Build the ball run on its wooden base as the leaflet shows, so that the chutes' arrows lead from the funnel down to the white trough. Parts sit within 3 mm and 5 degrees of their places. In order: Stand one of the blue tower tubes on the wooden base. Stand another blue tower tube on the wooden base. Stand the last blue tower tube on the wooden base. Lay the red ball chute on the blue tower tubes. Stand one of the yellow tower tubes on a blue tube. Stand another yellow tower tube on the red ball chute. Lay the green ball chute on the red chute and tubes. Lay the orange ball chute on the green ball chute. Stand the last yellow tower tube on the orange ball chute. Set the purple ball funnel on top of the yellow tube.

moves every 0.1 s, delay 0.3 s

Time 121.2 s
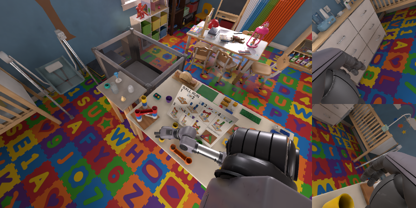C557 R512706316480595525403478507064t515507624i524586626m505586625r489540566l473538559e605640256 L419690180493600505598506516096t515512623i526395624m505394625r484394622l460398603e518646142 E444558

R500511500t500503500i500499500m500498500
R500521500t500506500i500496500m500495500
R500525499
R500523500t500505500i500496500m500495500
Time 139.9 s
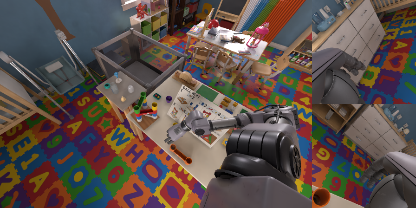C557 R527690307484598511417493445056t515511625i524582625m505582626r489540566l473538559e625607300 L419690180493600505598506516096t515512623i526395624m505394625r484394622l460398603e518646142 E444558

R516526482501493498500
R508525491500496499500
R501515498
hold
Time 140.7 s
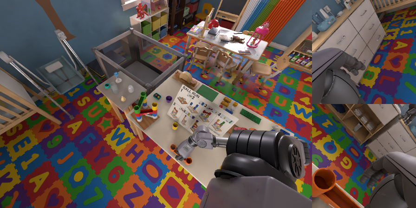C557 R543707288486598512434499425056t515511625i524582625m505582626r489540566l473538559e627618274 L419690180493600505598506516096t515512623i526395624m505394625r484394622l460398603e518646142 E444558

R500523500m500495500
R500526499t500505500i500495500m500494500
R500525499t500504500i500495500m500494500
R500521500t500504500i500495500m500494500
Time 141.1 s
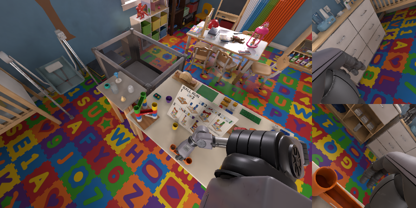C557 R543708288486598512434500425054t515512625i524581625m505581626r489540566l473538559e626620273 L419690180493600505598506516096t515512623i526395624m505394625r484394622l460398603e518646141 E444558

R500517500t500504500i500495500m500494500
R500509500t500504500i500495500m500494500
Rt500504500i500495500m500494500
Rt499505500i500495500m500494500
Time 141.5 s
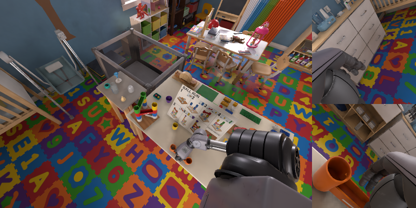C557 R543720288486598512433499425040t515519625i523574625m505573626r489540566l473538559e620627267 L419690180493600505598506516096t515512623i526395624m505394625r484394622l460398603e518646142 E444558

Rt499505500i500495500m500494500
Rt499500500i500495500m500499499
Rt500503499i500499500m500497499
Rt501511498i500497499m500494498r500500499l500500499
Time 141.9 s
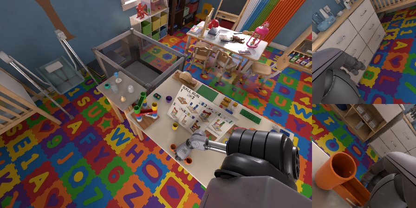C557 R543722288486598512433499425030t515523625i522568625m505567626r489540566l473538559e619629266 L419690180493600505598506516096t515512623i526395624m505394625r484394622l460398603e518646142 E444558

Rt502519495i500494498m500491497r500500497l500500497
R500497500t502523493i499491497m500489495
R498485501t502522494r500500497
R494472504i499490497m500488495r500500497l500500498
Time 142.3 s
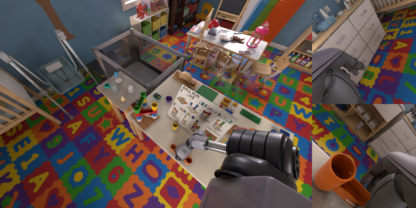C557 R543722288486598512433500425028t515523625i522566626m505565626r489540566l473538559e619629266 L419690180493600505598506516096t515512623i526395624m505394625r484394622l460398603e518646142 E444558

R484465513500501500500l500500498
R473464520r500500497l500500498
R465464524500501500500r500501497l500500498
R463464526500501500500
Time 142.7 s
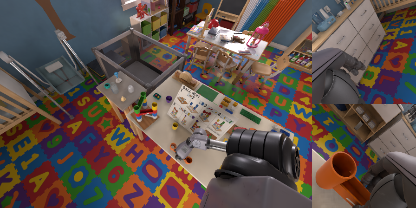C557 R542718289486598512433500425026t515525624i522566625m505565626r489540562l473538557e621626269 L419690180493600505598506516096t515512623i526395624m505394625r484394622l460398603e518646142 E444558

R464465526500502500500r500501498l500501498
R465465526
R464465527500501501500r500501498l500501498
R465466528500501501500
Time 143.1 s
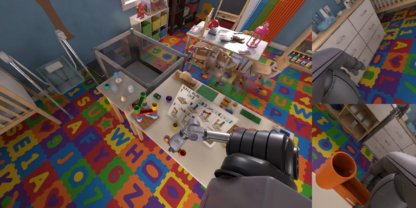C557 R529700299487598512432500426026t515525624i522566625m505565626r488541558l473538554e619626282 L419690180493600505598506516096t515512623i526395624m505394625r484394622l460398603e518646141 E444558

R467468530500502500500
R468469533500502500500r500501499l500501499
R470472537
R473474541500502500500
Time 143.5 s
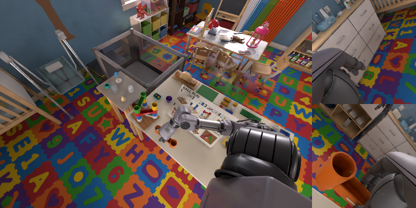C557 R514685310487598512431500428026t515525624i522566625m505565626r488542556l473539552e610628296 L419690180493600505598506516096t515512623i526395624m505394625r484394622l460398603e518646142 E444558

R476477544
R479480547501502501500
R482484550501502501500
R485487553
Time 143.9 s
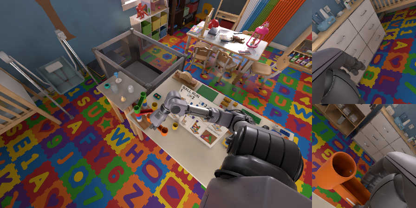C557 R502674324487598512429500429026t515525624i522566625m505565626r488543555l472540551e597630309 L419690180493600505598506516096t515512623i526395624m505394625r484394622l460398603e518646142 E444558

R487488553500502500500
R488489553
R489491551501502500500
R490494547
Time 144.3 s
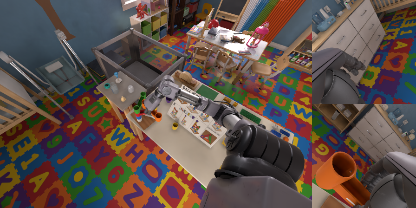C557 R493666348487598513427499431026t515525624i522566625m505565626r488543555l472540551e583629319 L419690180493600505598506516096t515512623i526395624m505394625r484394622l460398603e518646142 E444558

R493504535501501500500
R496513522
R498512510
hold
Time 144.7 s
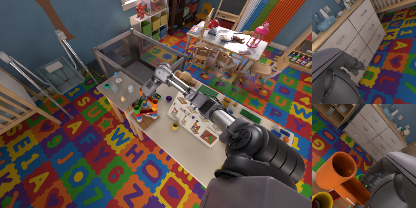C557 R488662370487598513426499433026t515525624i522566625m505565626r488543555l472540551e567627326 L419690180493600505598506516096t515512623i526395624m505394625r484394622l460398603e518646142 E444558

hold
hold
R501507501500499499500
R501513502499498499500
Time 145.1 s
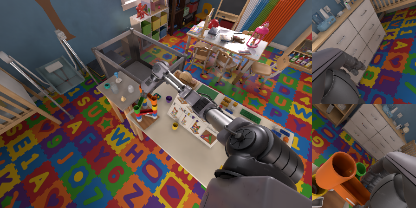C557 R487665376487598513425499433026t515525624i522566625m505565626r488543555l472540551e560627327 L419690180493600505598506516096t515512623i526395624m505394625r484394622l460398603e518646142 E444558

R501514501499498499500
R501513500
R500512500
R500510500
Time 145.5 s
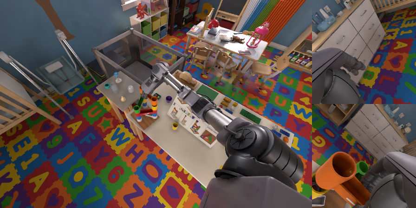C557 R488667376487598513426499433026t515525624i522566625m505565626r488543555l472540551e559628327 L419690180493600505598506516096t515512623i526395624m505394625r484394622l460398603e518646142 E444558

R500505500
hold
hold
Rt501516496i499492498m500492497
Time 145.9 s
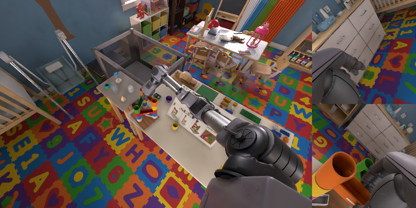C557 R488673376488599512427499432026t515525624i522566625m505565626r488543555l472540551e557629326 L419690180493600505598506516096t515512623i526395624m505394625r484394622l460398603e518646142 E444558

R500500500t500506499i500497499m500497499
Rt500499500i500501500m500501500
R500499500
R500498500i500501500m500501500
R500496500t500499500i500501500m500501500
R500488500t500497500i500503500m500503500
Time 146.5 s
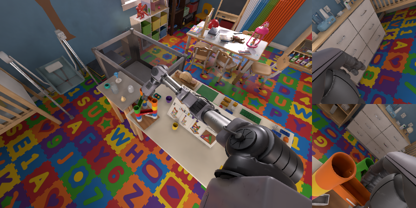C557 R488673376488599512427499432029t515523625i522567625m505566626r488543555l472540551e557629325 L419690180493600505598506516096t515512623i526395624m505394625r484394622l460398603e518646142 E444558

R500478499500501500500t500494500i501507500m500508500r500499503l500499502
R502468493500505500500t500492500i501510500m500511500r500497506l501498505
R503464484500510501500t500490500i501511500m500512500r500497507l501498507
R505471475500514502500t500490500i501511500m500511499r500498506l500499505
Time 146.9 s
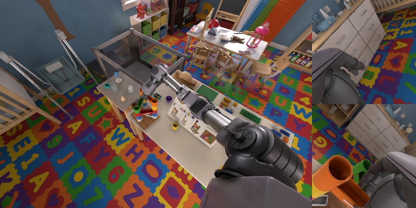C557 R488669376488599512427500432033t515521625i522569625m505569626r488543555l472540551e558628326 L419690180493600505598506516096t515512623i526395624m505394625r484394622l460398603e518646142 E444558

R505480468499518503500t500492500i501509500m500508499r500500505l500500504
R505487467499519503500t500496500
R506490469499519503500
R509495474499519503500m500501500r500500501
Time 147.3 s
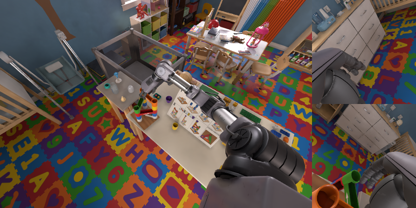C557 R489657370489598515418499442055t515511625i524581625m505581626r489540562l473538557e571625327 L419690180493600505598506516096t515512623i526395624m505394625r484394622l460398603e518646141 E444558

R513500478499519503500
R515506481500519503500
R516510484500519504500
R518514486500519504500
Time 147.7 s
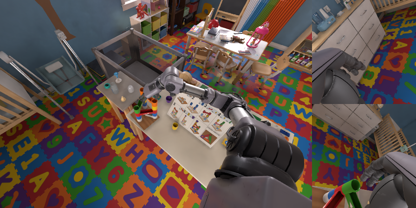C557 R493653356490598517404495471064t515507625i524586625m505586625r489540566l473538559e591619325 L419690180493600505598506516096t515512623i526395624m505394625r484394622l460398603e518646141 E444558

R519516488500518504500
R520520489500518504500
R522522491500519504500
R523523493500519504500
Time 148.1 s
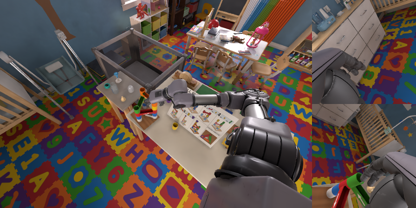C557 R500657349491597521400491499064t515507625i524586625m505586625r489540566l473538559e606607322 L419690180493600505598506516096t515512623i526395624m505394625r484394622l460398603e518646141 E444558

R525525495500519504500
R524526496500519504500
R525527496501519504500
R525527495501519504500
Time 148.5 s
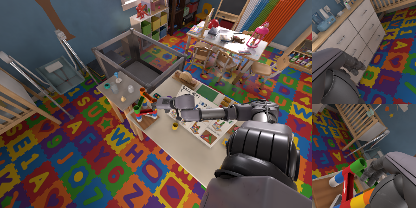C557 R508665346491597523404485523064t515507625i524586625m505586625r489540566l473538559e615611311 L419690180493600505598506516096t515512623i526395624m505394625r484394622l460398603e518646141 E444558

R525527496501519504500
R524527496500519504500
R524526496500518504500
R525526496501518504500
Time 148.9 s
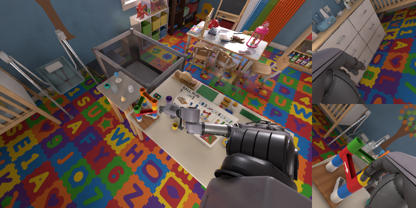C557 R520678344492596526417479552064t515507625i524586625m505586625r489540566l473538559e619622291 L419690180493600505598506516096t515512623i526395624m505394625r484394622l460398603e518646142 E444558

R524527495501518505500
R524530495501518505500
R521532496501516505500
R515532497500512503500
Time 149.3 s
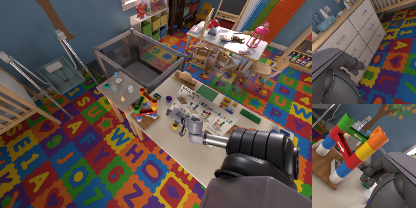C557 R531690342493596529436474572064t515507625i524586625m505586625r489540566l473538559e619628274 L419690180493600505598506516096t515512623i526395624m505394625r484394622l460398603e518646142 E444558

R507528498500506502500
R502517500
hold
hold
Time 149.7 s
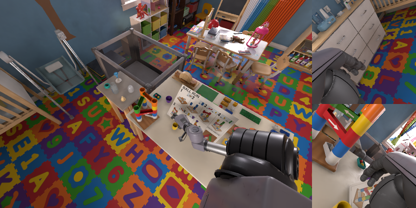C557 R538703340494595531454470584064t515507625i524586625m505586625r489540566l473538559e616632264 L419690180493600505598506516096t515512623i526395624m505394625r484394622l460398603e518646142 E444558

hold
R500511500t500501500i500498500m500498500
R500522500t500504500i500495500m500495500
R500525500
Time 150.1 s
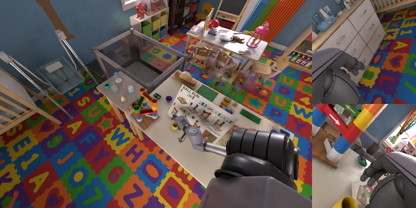C557 R539706340493595531455469584064t515507625i524586625m505586625r489540566l473538559e614634264 L419690180493600505598506516096t515512623i526395624m505394625r484394622l460398603e518646142 E444558

R500523500t500504500i500495500m500495500
R500520500t500504500i500495500m500495500
R500516500t500504500i500495500m500495500
R500508500t500504500i500495500m500495500
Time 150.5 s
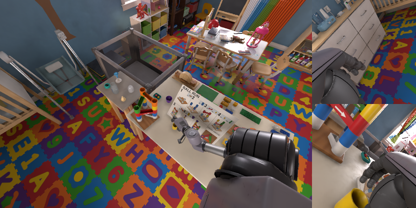C557 R539714340493595531455469584057t515510625i524582625m505582625r489540566l473538559e611636264 L419690180493600505598506516096t515512623i526395624m505394625r484394622l460398603e518646142 E444558

Rt500504500i500495500m500495500
Rt500504500i500495500m500495500
Rt500504500i500495500m500495500
Rt500505500i500495500m500495500
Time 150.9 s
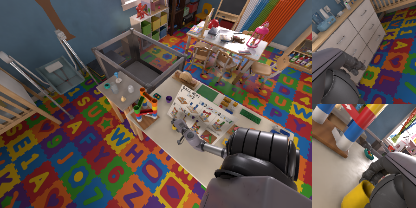C557 R539720340493595531455469584046t515515625i523576625m505576625r489540566l473538559e608638264 L419690180493600505598506516096t515512623i526395624m505394625r484394622l460398603e518646142 E444558

Rt500500499i500495500m500501500
Rt500506499i500498499m500499499
Rt501512498i500497499m500496499r500500497l500500498
R500498500t501510499i500498499m500496499
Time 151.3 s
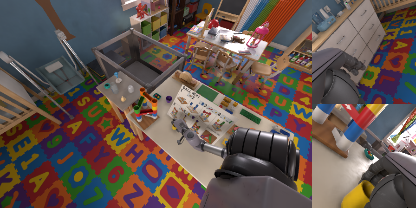C557 R539720340493595531455469584039t515517625i523571626m505571625r489540566l473538559e608638264 L419690180493600505598506516096t515512623i526395624m505394625r484394622l460398603e518646142 E444558

R500486500t501509499i500496499r500500497l500500497
R500471501t501509499m500495499r500500497
R498458503t501510499i500494500m500494499l500500498
R494451504500499500500t501511498i500494499r500500497l500500498
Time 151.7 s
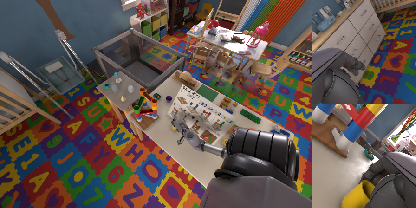C557 R539719340493595531455469584038t515518624i523571625m505572625r489540563l473538557e608638264 L419690180493600505598506516096t515512623i526395624m505394625r484394622l460398603e518646142 E444558

R488448507500498500500t501513498m500494498r500500497l500500498
R482450510500497499500t501515497i500494498m500494498l500501498
R477454513501495499500m500493498r500501497l500501498
R474455515501494500500m500494498l500501498
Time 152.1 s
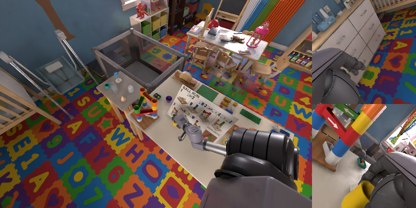C557 R538703341493595531454470584037t515518624i523570625m505571625r489540561l473538555e614633265 L419690180493600505598506516096t515512623i526395624m505394625r484394622l460398603e518646141 E444558

R473456516500495500500t501513498i500495499m500495498l500501498
R473456516500495500500t501510499i500496500m500496499r500501499
R473455516500494500500r500502499l500501499
R474455516501494499500m500495499
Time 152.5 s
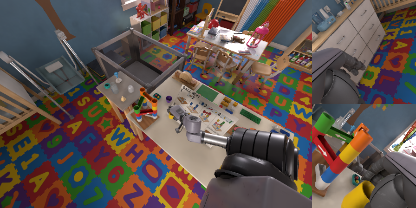C557 R527680347491595530448470580037t515519624i523570625m505571625r488541557l473539552e617630275 L419690180493600505598506516096t515512623i526395624m505394625r484394622l460398603e518646141 E444558

R473455516501495500500i500495499
R472455515501495500500
R474456516501495500500
R474459517500495500500
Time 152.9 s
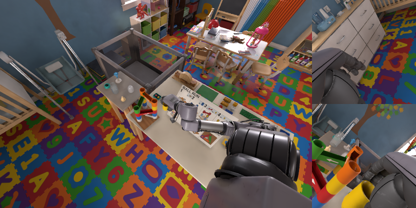C557 R516661354489595529441470575037t515519625i523571625m505571625r488543556l472540551e614625293 L419690180493600505598506516096t515512623i526395624m505394625r484394622l460398603e518646141 E444558

R475477517500495500500
R476497514500495500500
R483516507500496500500t501512498
R493523502t501513498i500495499
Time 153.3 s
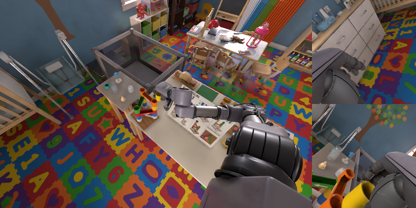C557 R506645360487595529436470571037t515518625i523570625m505571625r488543556l472540551e607619312 L419690180493600505598506516096t515512623i526395624m505394625r484394622l460398603e518646141 E444558

R500517500t501512498
Rt501511498
hold
R500500501
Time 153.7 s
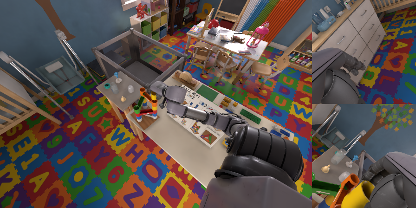C557 R498650364486595528432470567037t515519625i523570625m505571625r488543556l472540551e595634305 L419690180493600505598506516096t515512623i526395624m505394625r484394622l460398603e518646142 E444558

R500501500
R500506501498500500500
R499512502496500499500
R499514502
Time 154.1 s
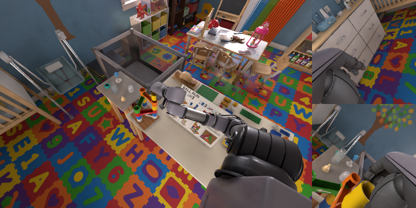C557 R498650364486595528432470567037t515518624i523570625m505571625r488543556l472540551e595635303 L419690180493600505598506516096t515512623i526395624m505394625r484394622l460398603e518646142 E444558

R499513501
R501512500
R501509500
R500506500
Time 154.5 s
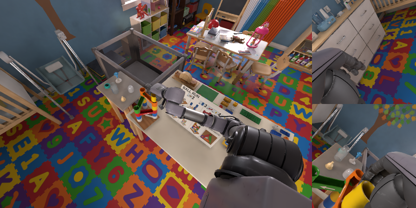C557 R498655365486596525432473568037t515518624i523570625m505571625r488543556l472540551e593637302 L419690180493600505598506516096t515512623i526395624m505394625r484394622l460398603e518646141 E444558

hold
hold
hold
R500500500t500506499i500497499m500497499
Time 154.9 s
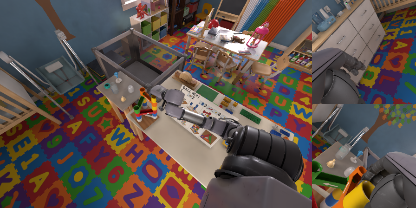C557 R498658365486596525432473568037t515518624i523570625m505571625r488543556l472540551e592639300 L419690180493600505598506516096t515512623i526395624m505394625r484394622l460398603e518646142 E444558

R500499500t500499500i500499500m500499500
Ri500501500m500501500
hold
R500498500t501500500i500502500m500502500
R500496500t500499500
R500488500t500495500i500505500m500505500
R500479502499500499500t500493500i501510500m500509500r500498505l500499504
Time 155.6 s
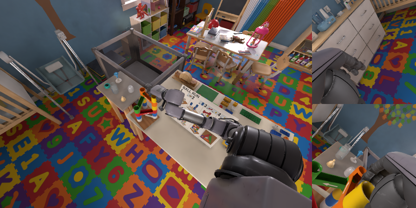C557 R498658365486596525432473568040t515516624i523571625m505572625r488543556l472540551e592638300 L419690180493600505598506516096t515512623i526395624m505394625r484394622l460398603e518646142 E444558

R503469512497500496500t500491500i501512500m500512500r500497506l501498505
R507466523494499494500t500490500i501512500m500512500r500498507l501498506
R512472536492499491500t500489500i501511500m500511500r500499505l500499504
R517483546490500489500i501509500m500508500r500500504l500500503
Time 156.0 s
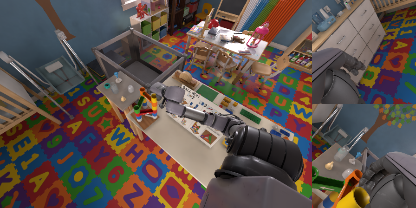C557 R498652365488596524432474568053t515511625i523579625m505579625r488542558l472539553e593635304 L419690180493600505598506516096t515512623i526395624m505394625r484394622l460398603e518646142 E444558

R519499547490503492500t500497500m500505500l500500502
R523513545493505494500i500502500r500500502
R524523541495507495500
R525529539497509496500
